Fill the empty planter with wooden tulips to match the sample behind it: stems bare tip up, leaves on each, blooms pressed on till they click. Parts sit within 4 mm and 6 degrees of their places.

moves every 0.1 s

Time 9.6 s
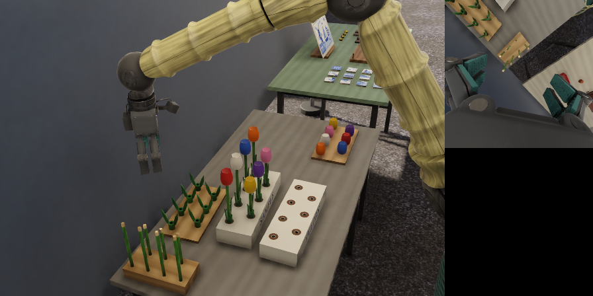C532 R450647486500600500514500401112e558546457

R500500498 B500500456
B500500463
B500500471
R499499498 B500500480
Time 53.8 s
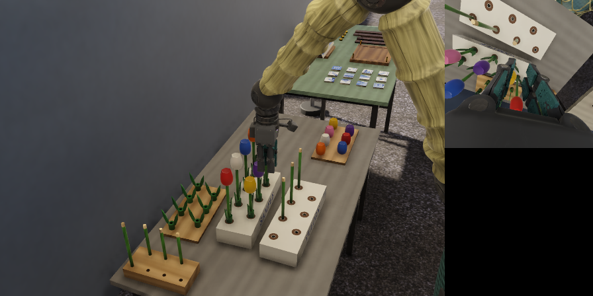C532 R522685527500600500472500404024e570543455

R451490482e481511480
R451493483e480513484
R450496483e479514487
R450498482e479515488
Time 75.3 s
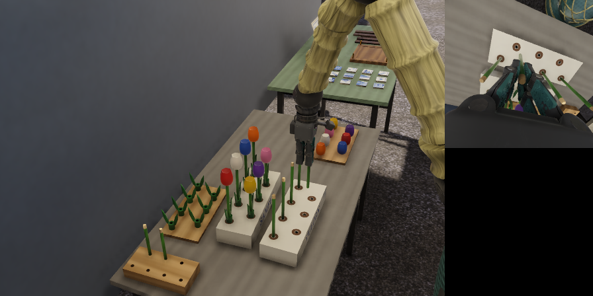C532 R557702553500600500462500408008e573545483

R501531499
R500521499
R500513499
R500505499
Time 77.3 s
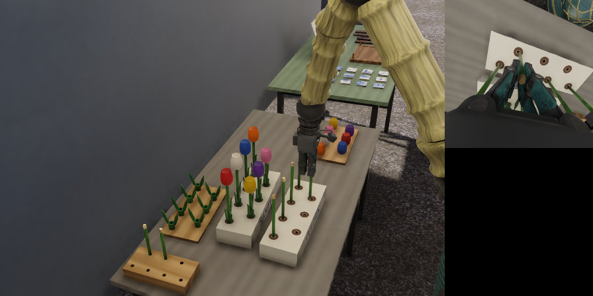C532 R560712554500600500462500408008e573550496

R505501502
R504502501
R502504501
R501505501
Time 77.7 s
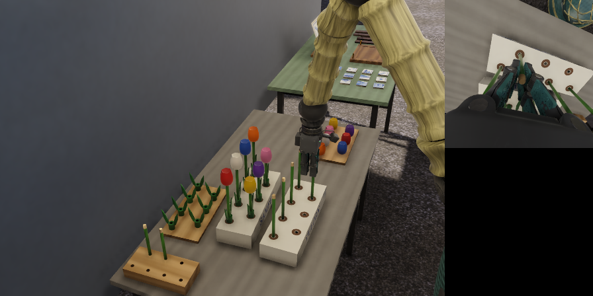C532 R562712555500600500462500408008e574550498

R501505500
R500505500
R500505499
R500505499
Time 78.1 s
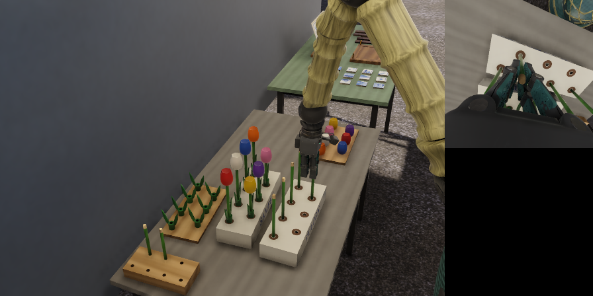C532 R562715555500600500462500408008e573551500

R500505499
R500505500
R500505500
R500505500
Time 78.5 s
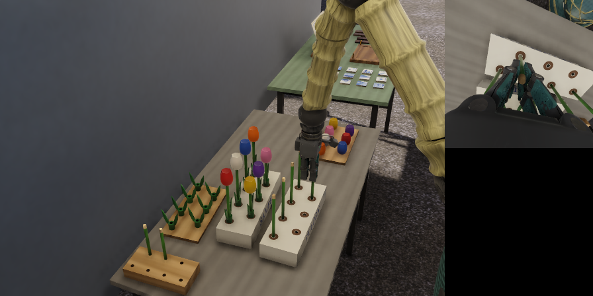C532 R562718556500600500462500408008e573553502

R500505499
R501505499
R501505499
R500505500
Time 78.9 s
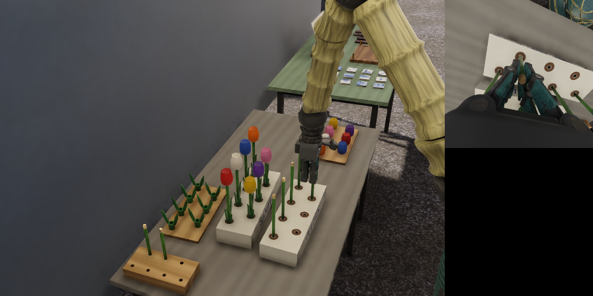C532 R562720555500600500462500408008e573554505

R500505500
R500505500
R500504499
R500502499
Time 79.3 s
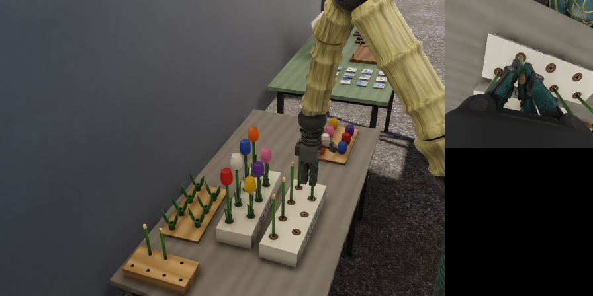C532 R562722556500600500462500408008e572555507

hold
hold
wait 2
R500500500500500500516
hold
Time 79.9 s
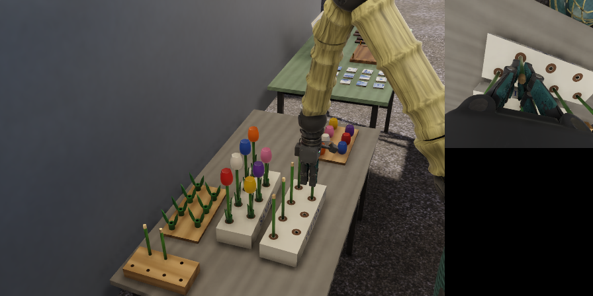C532 R562723555500600500462500408008e572555507

hold
R500499499
hold
hold
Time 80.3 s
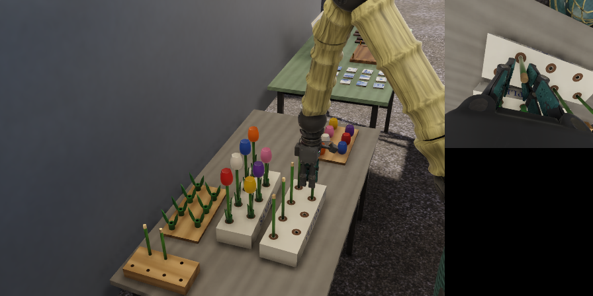C532 R562723555500600500462500408024e572555507

hold
hold
hold
hold
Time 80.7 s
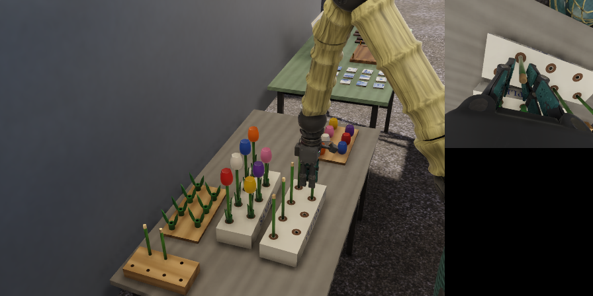C532 R562723555500600500462500408025e572555507

R500492500
R500483500
R501473499e502486475
R501466498
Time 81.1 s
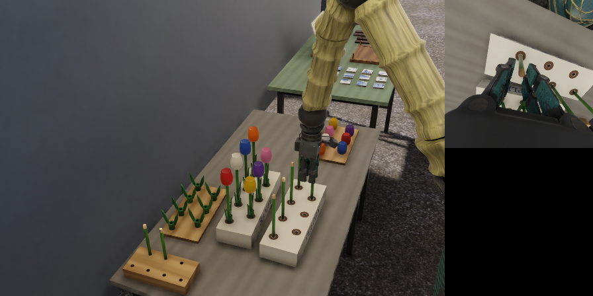C532 R562716556500600500462500408025e573552501

R497457498
R494451497
R485451492
R476455487e496490448
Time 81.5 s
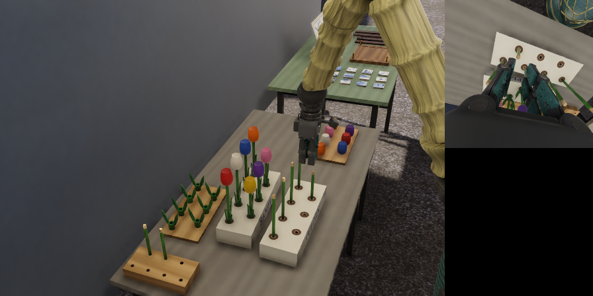C532 R559696554500600500462500408025e576543482

R466463483e490496451
R459471480e487500457
R455480478e485503464
R453485478e485506469
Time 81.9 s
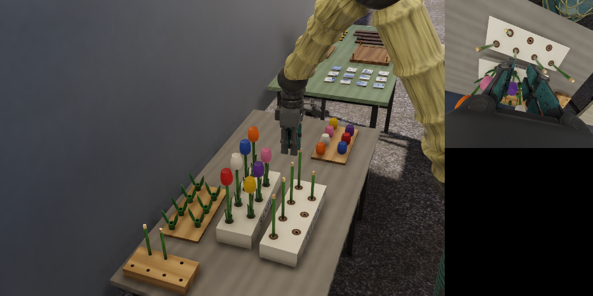C532 R545684547500600500462500408025e571543462

R452489477e484508472
R452492476e483509475
R451495476e483510478
R451498476e482512480
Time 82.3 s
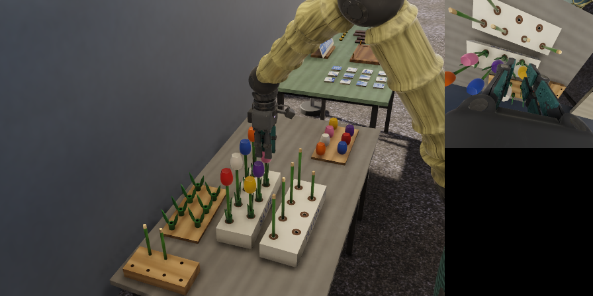C532 R521679536501600500462501408025e563547450

R451500476e482513482
R451501476e482514483
R451503476e481515484
R451503476e481516486
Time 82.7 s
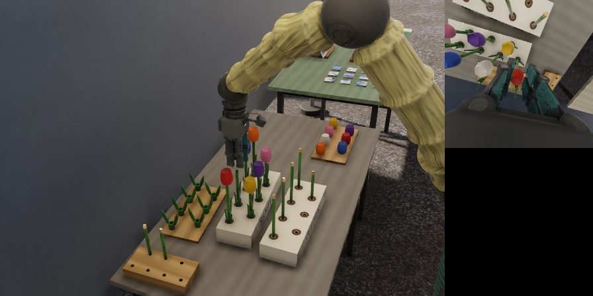C532 R500679525501600500462501408024e554554442

R451504476e481516487
R452505476e481518488
R452507477e481519489
R452508477e480520491
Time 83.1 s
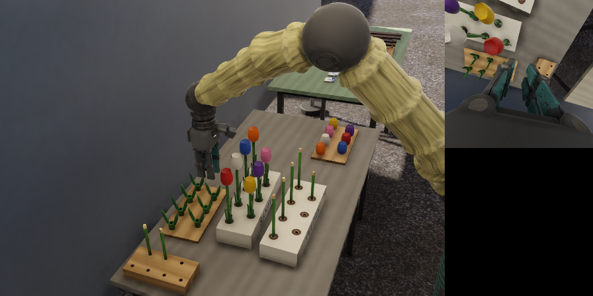C532 R479681515501600500462500408024e545562436

R452510477e479521492
R453513477e479523493
R455516478
R459518480
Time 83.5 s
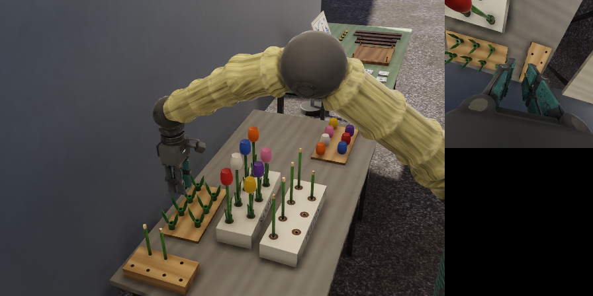C532 R458687505501600500462501408025e536573433

R464521483
R469523486
R475526489e483524499
R481529491
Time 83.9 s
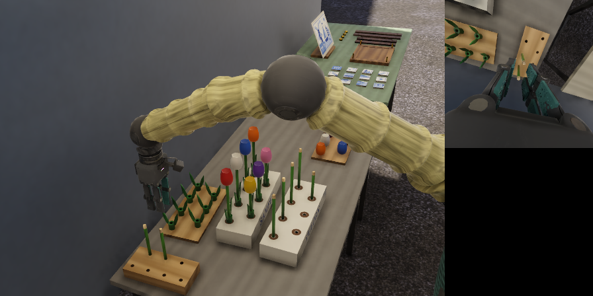C532 R444697499501600500462500408025e527583433

R489530494
R495528498
R498521500
R499513500
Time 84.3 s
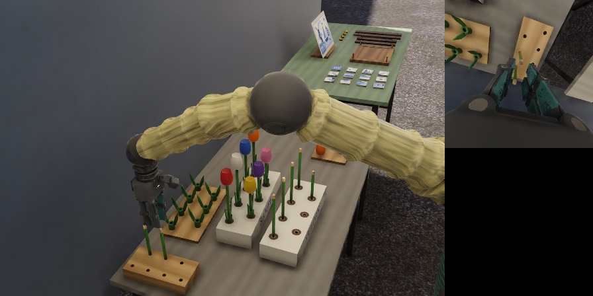C532 R441709497500600500462500408024e523590434

R500506499
R501502499
hold
hold
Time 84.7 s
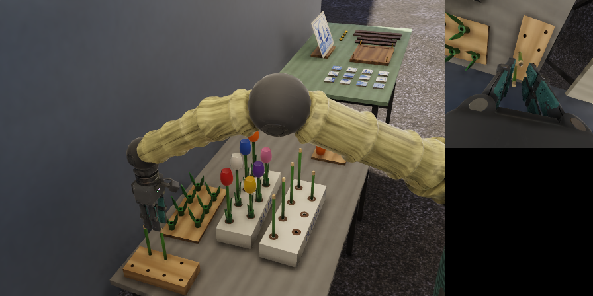C532 R441710497500600500462500408024e522591435

hold
R500505500
R500513500
R500522500e493513500
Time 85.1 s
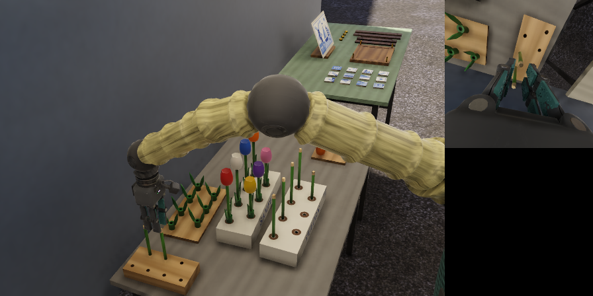C532 R441713497500600500462500408025e522592435

R500527501
R500527500
R500522500
R501515500
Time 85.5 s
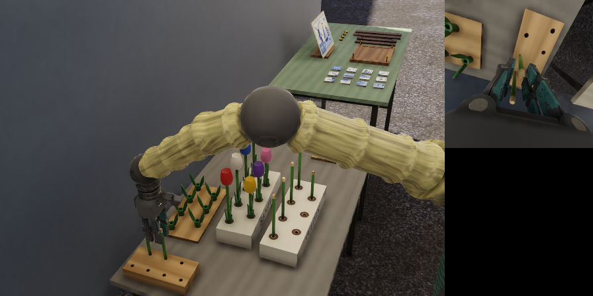C532 R440723497500600500462500408025e518598436

R501510500
hold
hold
R500499500500500500475
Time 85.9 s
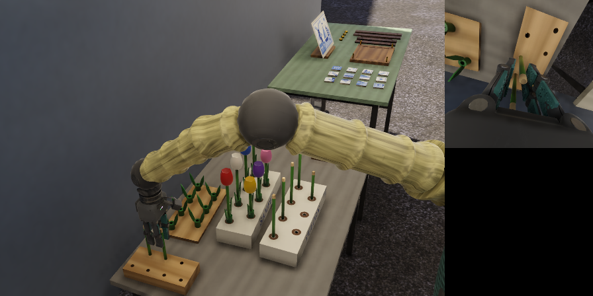C532 R441727497500600500462500408024e517599437

hold
hold
R500500499
hold
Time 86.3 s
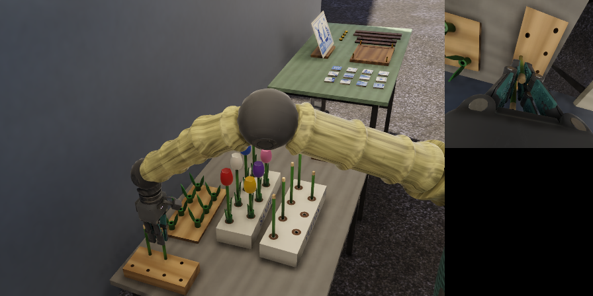C532 R440727497500600500462500408008e517599437

hold
hold
hold
R500492500
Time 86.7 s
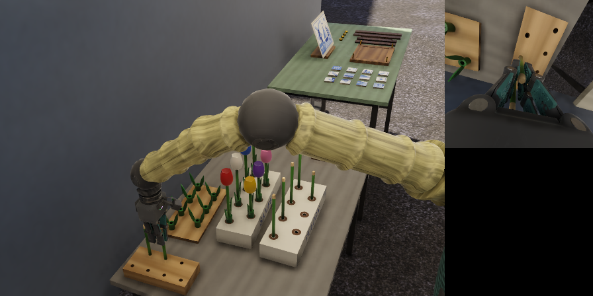C532 R440727497500600500462500408008e517599437

R500484500
R501474500e507488493
R503469500
R511465503
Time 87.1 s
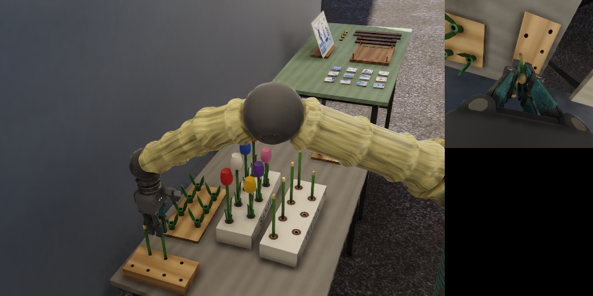C532 R441719497500600500462500408008e520594435

R521464507
R531465510500500500500
R538467512e523468495
R542470513e524469496
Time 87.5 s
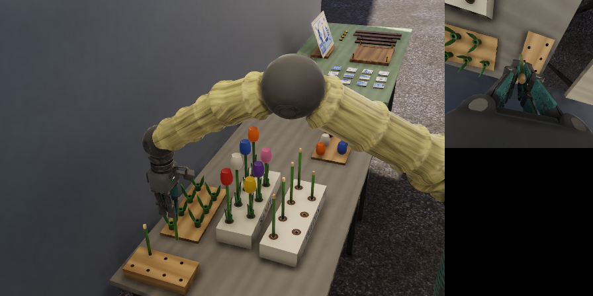C532 R453702501499600500462500408008e530580434

R543473514e524470498
R545475516e524472500
R546476516
R547478516
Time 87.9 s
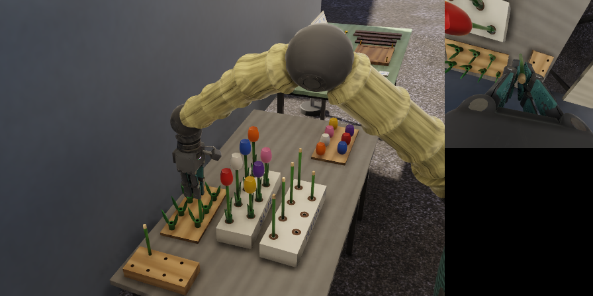C532 R472691508499600500462500408008e541567434

R547479516
R547480516e525477501
R547480516e525479500
R548481516e526480502
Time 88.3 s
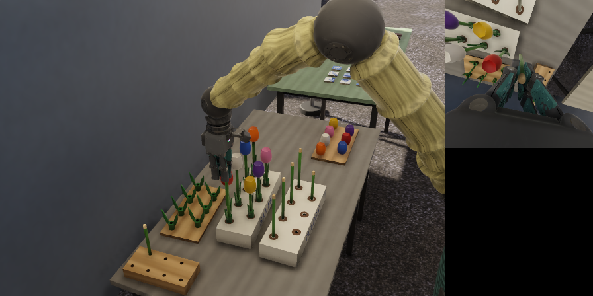C532 R493682515499600500462500408008e553556436

R548481516e526480503
R548481517e526480504
R547481516e527481504
R547482516e527483504
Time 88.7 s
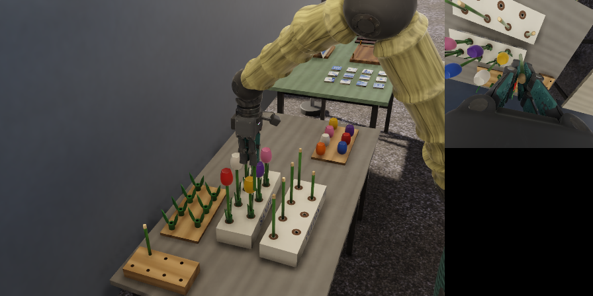C532 R511675521499600500462500408008e565547438

R547482516e527484503
R546483516e525486504
R543486515e523488504
R538492513e518491506
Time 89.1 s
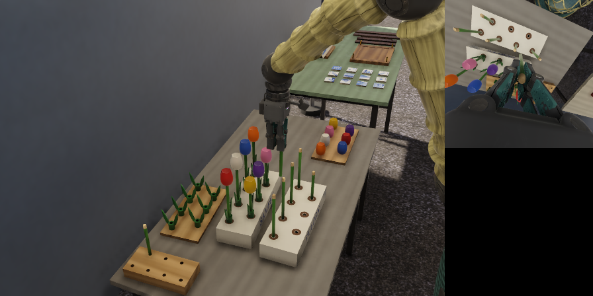C532 R534667528499600500462499408008e577540440

R533499512e513493507
R527507510
R521515507
R514526505
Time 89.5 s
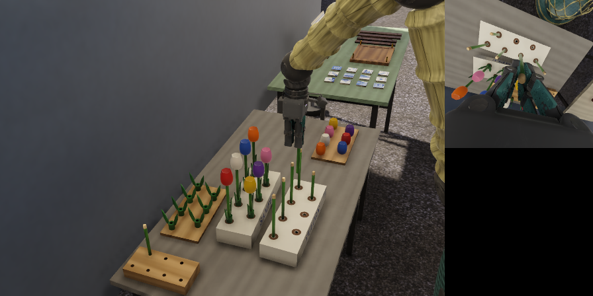C532 R546670532500600500462500408008e581538445

R508537503
R503546501e481508530
R500550500e478511534
R500551499e479513539
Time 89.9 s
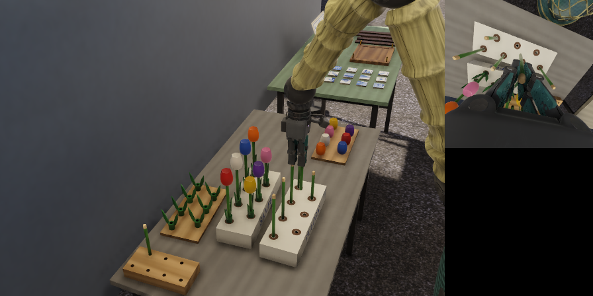C532 R548689533500600500462500408008e574541458

R500549500e482513542
R501541500e486513537
R500530499e490510528
R500519499
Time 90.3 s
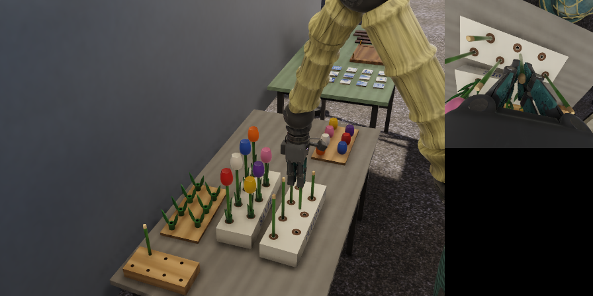C532 R548707533500600500462500408008e567547474

R500512499
R501506499
hold
hold
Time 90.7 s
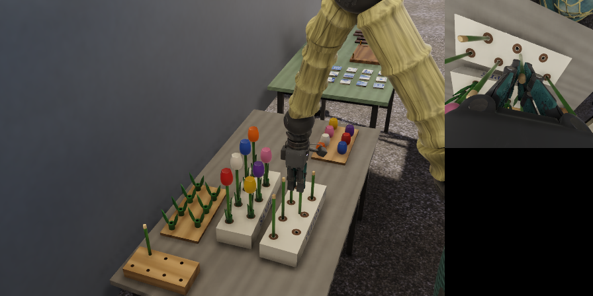C532 R548711533500600500462500408008e566548478

hold
hold
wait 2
R501500500
R503501501
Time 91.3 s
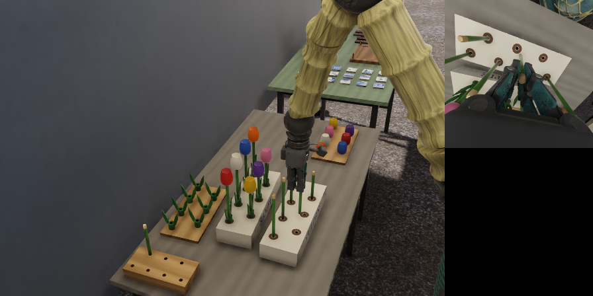C532 R548711533500600500462500408008e566548478

R504501502
R505501503
R505501502
R505501502
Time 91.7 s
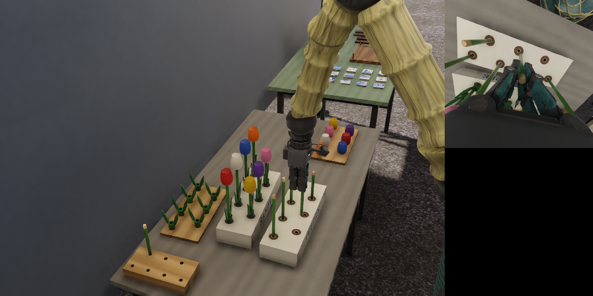C532 R550711534500600500462500408008e567548480

R505501502
R505502502
R504503501
R503504500
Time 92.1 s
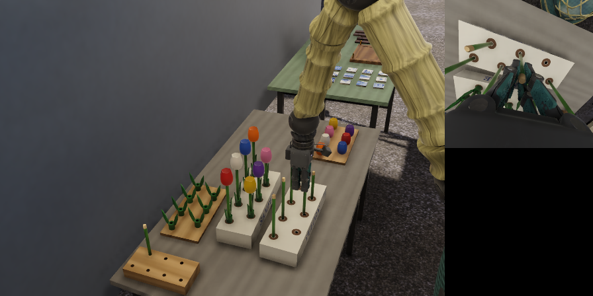C532 R552712535500600500462500408008e568548482

R501505500
R500505500
R500505500
R501505499
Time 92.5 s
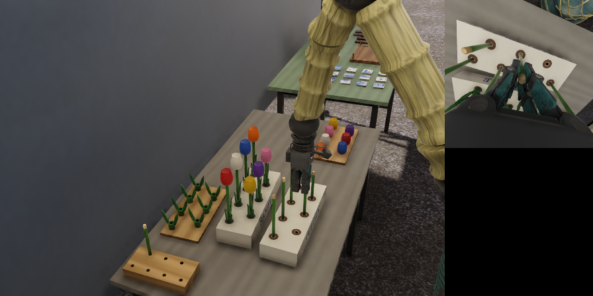C532 R552715535500600500462500408008e568549485

R501505499
R500505500
R500506500
R500506499
